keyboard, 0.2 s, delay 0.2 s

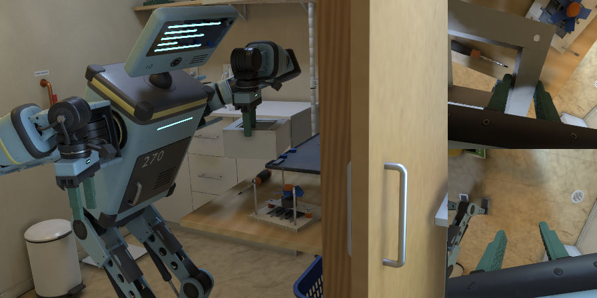R -330 370 972, 0 100 0, -18 0 -98, 50. L 55 316 1379, 0 100 1, -37 1 -93, 34. Base. Camera 542, -2 26 97, 100 7 0

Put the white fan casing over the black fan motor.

L> d25 f4 s27 e6 x33
